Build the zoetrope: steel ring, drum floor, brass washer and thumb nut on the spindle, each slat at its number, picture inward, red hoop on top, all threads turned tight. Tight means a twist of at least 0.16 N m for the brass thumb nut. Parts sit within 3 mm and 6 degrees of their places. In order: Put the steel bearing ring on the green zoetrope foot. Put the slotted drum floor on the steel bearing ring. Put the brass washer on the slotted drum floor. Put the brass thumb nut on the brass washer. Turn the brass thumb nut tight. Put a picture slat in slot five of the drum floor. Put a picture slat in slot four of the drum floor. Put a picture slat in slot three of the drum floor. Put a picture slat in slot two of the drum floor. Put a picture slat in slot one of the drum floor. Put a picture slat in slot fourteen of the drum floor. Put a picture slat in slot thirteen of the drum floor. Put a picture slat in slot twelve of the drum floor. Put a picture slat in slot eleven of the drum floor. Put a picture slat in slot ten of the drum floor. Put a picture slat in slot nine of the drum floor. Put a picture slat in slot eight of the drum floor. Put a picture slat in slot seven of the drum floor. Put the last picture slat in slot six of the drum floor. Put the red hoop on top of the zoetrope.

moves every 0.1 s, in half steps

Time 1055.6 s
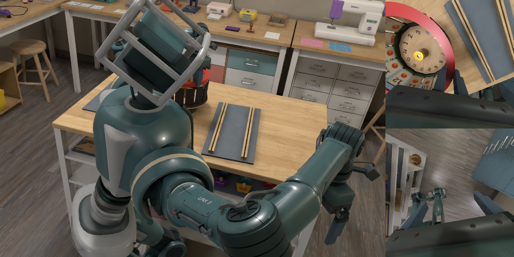C534 R578651389500600500529500404110e527600334 L516671589500600500551500414018e444637578

L515510508504500512500
L511510508500500510500
L503504508495500505500
L495500505492500499500
L490498503491500495500
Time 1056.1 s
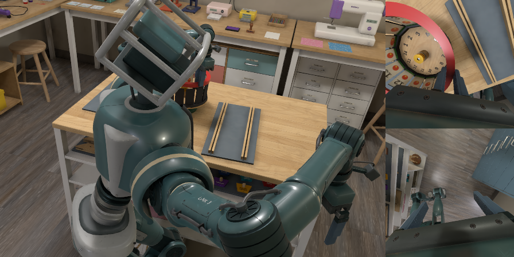C534 R578651389500600500529500404110e527600334 L518673591495600498551501414018e450639580

L490496500493500493500
L491496495495500491500
L495498493498500490500
L497498492502500490500
L501498492507500491500
